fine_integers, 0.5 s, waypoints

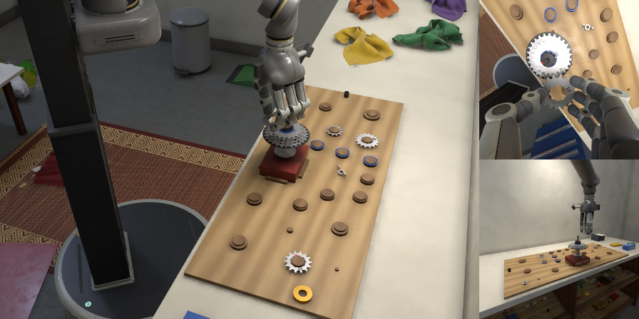R 389 -307 222, 0 -1 -100, 32 -95 1, 48, tips 0 -35 176, 30 27 178, 0 37 178, -30 29 178. Base. Camera 22 -1267 924, 21 74 -64, 96 -28 -1
38943,-30658,22247,30895,5056,40,4825,0,-3473,17566,3034,2695,17795,0,3682,17788,-3034,2858,17802,0,0,0

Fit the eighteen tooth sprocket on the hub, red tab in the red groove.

43500,-26591,22175,30605,6797,25,3377,0,-2225,17252,3034,2404,17666,0,2866,17672,-3034,2311,17624,-2,0,-4
